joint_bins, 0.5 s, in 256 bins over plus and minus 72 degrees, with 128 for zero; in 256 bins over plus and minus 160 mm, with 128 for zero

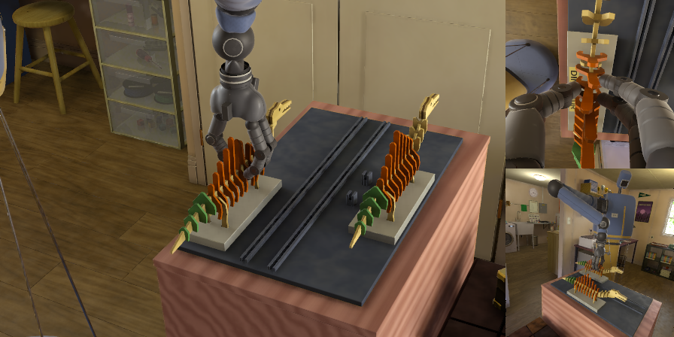R joints 102 45 -127 124 -62 -8 -152, 585 -252 105, 0 0 -100, 73 -68 0, 25, tips 0 -24 177, 15 23 178, -15 23 178. Torso joints 839. Base. Camera 284 -1552 927, 20 82 -53, 96 -27 -5

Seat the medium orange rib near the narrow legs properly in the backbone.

128 128 128 128 128 128 128 9 128 128 129 128 131 130 128 127 128 128 128 128 128
